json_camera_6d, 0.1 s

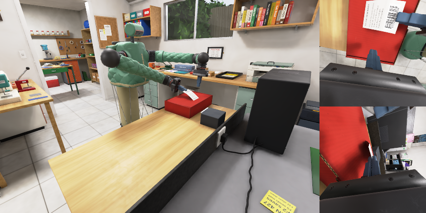R 199 -127 1146, 72 48 -50, 17 -82 -55, 0. L 310 -171 1171, -10 96 27, -72 -26 64, 0. Base. Camera 468, -2 -92 -39
{"right": {"position": [0.199, -0.127, 1.146], "rotation": [0.678, -0.305, 0.669, 0.169, -0.821, -0.545], "gripper": 0.000}, "left": {"position": [0.310, -0.171, 1.171], "rotation": [-0.683, 0.132, -0.719, -0.724, -0.259, 0.640], "gripper": 0.000}, "base": [0.000, 0.000, 0.000]}

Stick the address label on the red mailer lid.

{"right": {"position": [0.199, -0.124, 1.149], "rotation": [0.678, -0.305, 0.669, 0.169, -0.821, -0.545], "gripper": 0.000}, "left": {"position": [0.304, -0.162, 1.158], "rotation": [-0.678, 0.160, -0.717, -0.730, -0.260, 0.632], "gripper": 0.000}, "base": [0.000, 0.000, -0.001]}
